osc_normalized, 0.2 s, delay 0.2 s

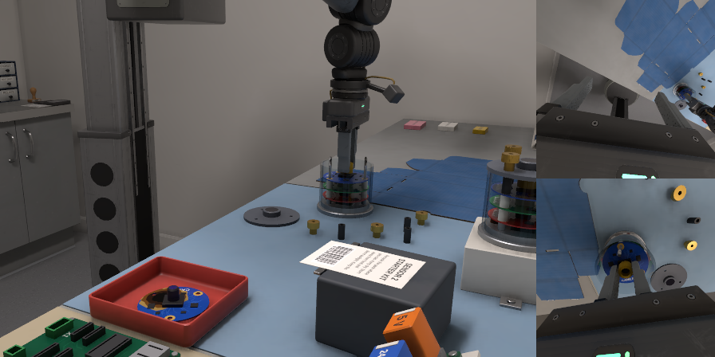R 490 -336 908, 0 0 -100, -26 -97 0, 23. L 626 91 1248, 0 0 -100, 0 -100 0, 110. Base. Camera 515 -1281 1130, -17 95 -26, 98 18 1

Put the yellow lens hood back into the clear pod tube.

[0.001, 0.000, 0.003, 0.000, 0.000, 0.000, 0.40, 0.000, 0.000, 0.000, 0.000, 0.000, 0.000, -1.00, 0.000, 0.000, 0.000]
